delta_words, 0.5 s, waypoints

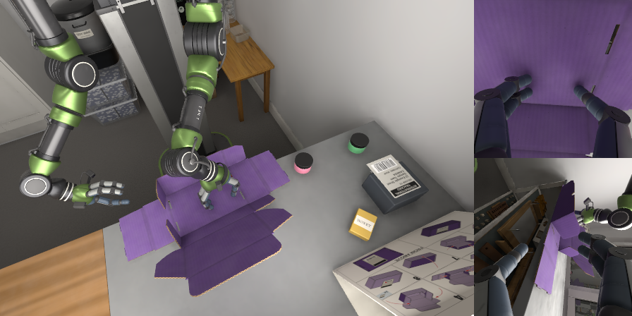R -441 711 350, 97 24 4, 24 -97 0, 79, tips 0 -49 146, 12 47 147, -12 47 147. L -112 732 337, 3 99 -12, 91 2 41, 65, tips 0 42 145, 12 -41 147, -12 -40 146. Base. Camera 753, -7 83 56, 100 8 0

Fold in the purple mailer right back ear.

R away 1 tipaway 0 open 1t500500500i500500500m500500500 L left 67 up 5 away 25 tipnear 4 ccw 6 tipright 1 open 7t500503500i500497500m500496500 B500500500
